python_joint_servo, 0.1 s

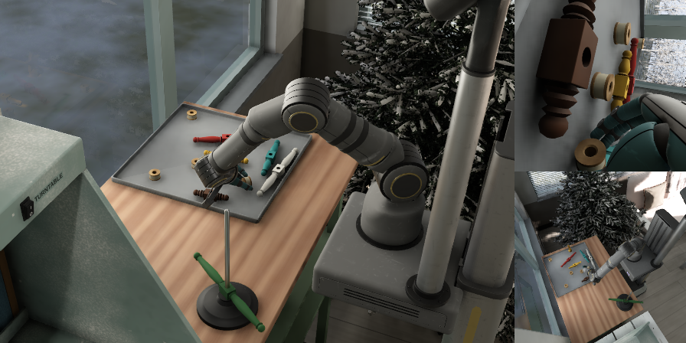R joints -29 45 -21 103 -48 58 77, 445 -80 21, -50 -50 -71, 71 -70 0, 34, tips 13 16 105, 17 62 106, 4 63 105. Torso joints 570. Base. Camera -125 1257 1149, 30 -74 -60, -92 -39 2
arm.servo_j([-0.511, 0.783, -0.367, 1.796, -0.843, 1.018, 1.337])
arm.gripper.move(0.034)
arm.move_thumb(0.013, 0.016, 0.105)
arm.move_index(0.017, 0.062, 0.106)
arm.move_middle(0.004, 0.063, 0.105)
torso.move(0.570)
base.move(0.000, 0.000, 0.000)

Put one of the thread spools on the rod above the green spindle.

arm.servo_j([-0.511, 0.783, -0.367, 1.797, -0.844, 1.016, 1.338])
arm.gripper.move(0.019)
arm.move_thumb(0.013, 0.024, 0.104)
arm.move_index(0.017, 0.056, 0.106)
arm.move_middle(0.004, 0.055, 0.105)
